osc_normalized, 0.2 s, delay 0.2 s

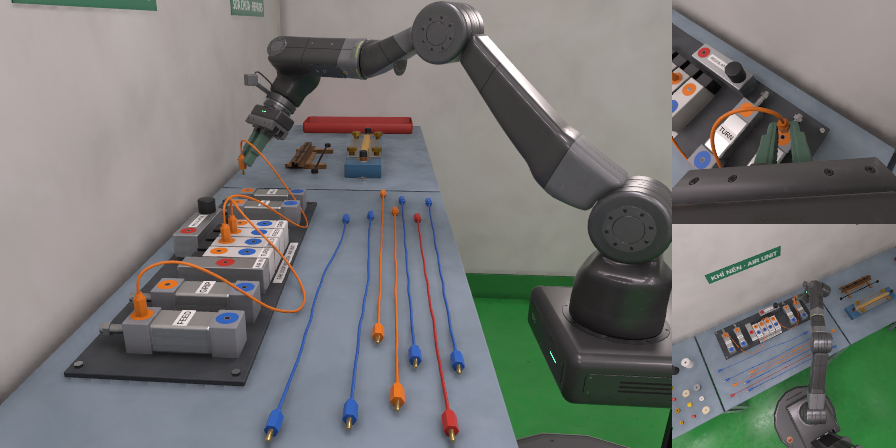R 757 -280 921, 48 41 -78, 65 -76 1, 14. Base. Camera 456 857 1194, 9 -93 -34, -100 -9 -1

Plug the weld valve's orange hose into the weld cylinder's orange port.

[-0.004, 0.001, -0.031, 0.007, -0.002, -0.003, 1.00, 0.000, 0.000, 0.000]
